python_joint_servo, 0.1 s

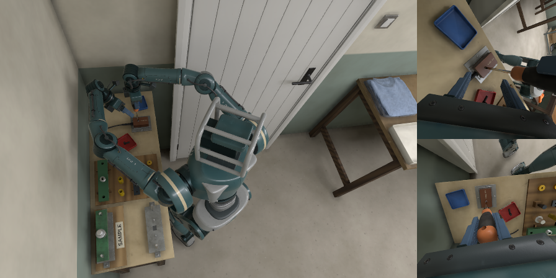R joints 122 -14 -123 47 -39 86 160, 511 84 197, -1 0 -100, -94 34 1, 33. L joints 98 20 -108 47 140 -96 128, 542 123 108, -40 -42 -81, -87 -11 49, 66. Torso joints 341. Base. Camera -178 415 1307, 27 -39 -88, -63 -76 15
right.servo_j([2.121, -0.246, -2.151, 0.821, -0.689, 1.500, 2.786])
right.gripper.move(0.033)
left.servo_j([1.712, 0.350, -1.888, 0.818, 2.437, -1.677, 2.232])
left.gripper.move(0.066)
torso.move(0.341)
base.move(0.000, 0.000, 0.000)

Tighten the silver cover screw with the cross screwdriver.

right.servo_j([2.101, -0.242, -2.100, 0.796, -0.742, 1.535, 2.477])
right.gripper.move(0.000)
left.servo_j([1.711, 0.349, -1.889, 0.815, 2.437, -1.678, 2.231])
